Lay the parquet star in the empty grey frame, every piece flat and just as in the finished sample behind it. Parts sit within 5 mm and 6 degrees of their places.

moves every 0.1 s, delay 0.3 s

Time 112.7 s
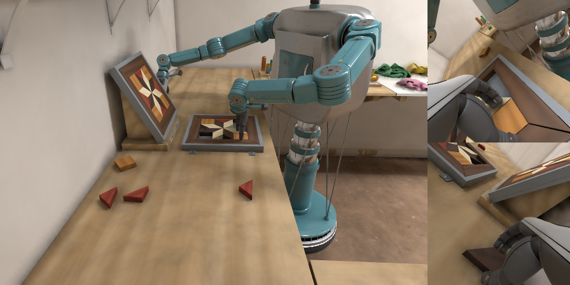C528 R435625586500600499488499401043t515517624i521575625m504575625e502560621 L526619497500600500496500400061t515492625i521416626m504416625e581555438

Rt501507499i500495499m500498499 L499497469500484500500t500497500i500503500e521494485
Rt501513497i499493498m500497498 L499500457500478500500t500501500i500501500e529496482
L499500448500474500500m500501500e534495481
R500495500t501513497i500491498m500494499 L499500445500472500500e534494483
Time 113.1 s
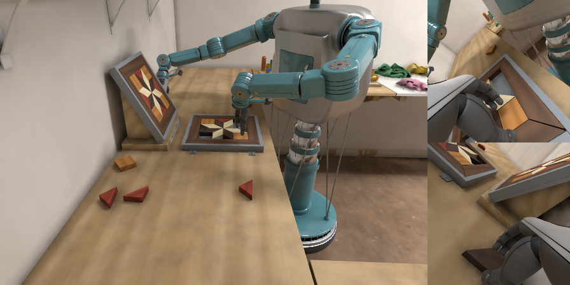C528 R435625587500600499488499401038t515519625i521572625m504572626e502560621 L525613490500600499507499400050t515485625i521420626m504419625e584551435

R501489500501500500500 L499500444500471500500e532494486
R504482499t500512498 L498500444500471500500e529494489
R510477497t500513498 L498501444500472500500e526493491
R519477493500499500500 L499500445500472500500
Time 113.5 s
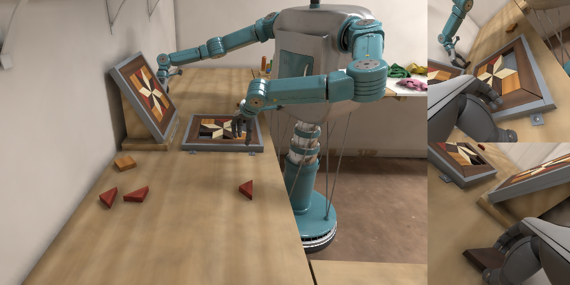C528 R435624587500600500488500401036t515521624i521571625m504571625e502560621 L525613469500600500544500410050t515486625i521421626m504420625e597549427

R530482490500499499500e514494535 L499500445500471500500
R540490485 L498500445500471500500
R548496480499499499500 L499502446499472500500
R551500476499498498500 L499507453499474500500
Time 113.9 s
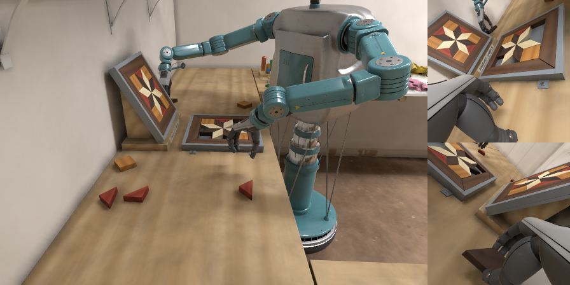C528 R441615584500600501489501401036t515520624i522570625m504571625e505559632 L524613445500600500577500437050t515486625i521421626m504420625e608547423

R550500475500498498500 L499513462500478500500
R548500474 L499515474500483500500
R546500472500499498500 L499513484499488500500
R545500471 L499507493499494501500
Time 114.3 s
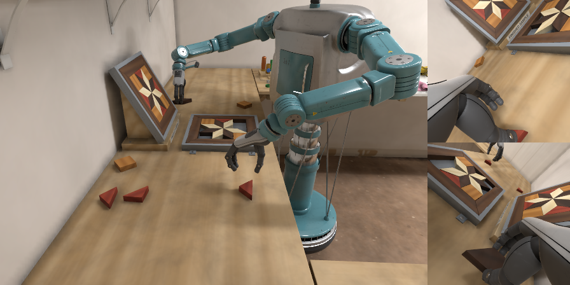C528 R461613576501600501490501400036t515520624i522570625m504571625e512557645 L524615424500600500596500472050t515486625i521421626m504420625e613545422

R544500469500498498500
R543499467e496506493
R542500466e494509488 L500500500
R539500465500499499500e493513483
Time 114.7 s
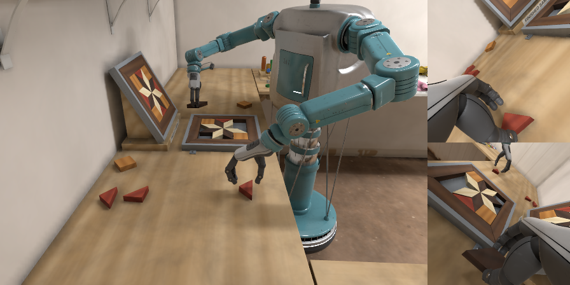C528 R481613564503600502491502400036t515520624i522570625m504571625e515557648 L523619417500600500599500487050t515486625i521421626m504420625e613547422

R539500463500499498500
R537499461500499498500
R536500460
R535500459500499499500
